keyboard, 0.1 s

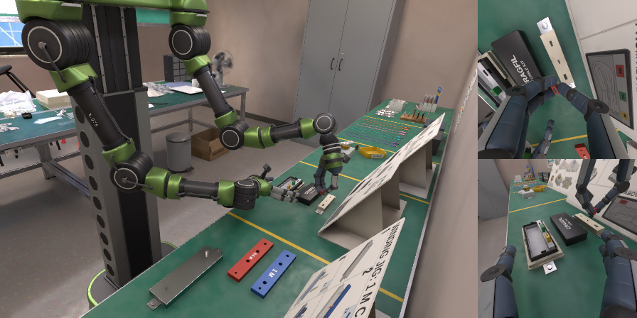R 185 536 903, 82 31 48, 51 0 -86, 126, tips 0 -75 146, 12 74 147, -12 74 147. L 331 524 879, -5 100 4, 40 5 -92, 0, tips 0 8 145, 12 -9 146, -12 -9 147. Base. Camera 596, 2 43 90, 100 -5 0

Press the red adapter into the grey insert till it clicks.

L> a10 w21 x1 index 0 2 -1
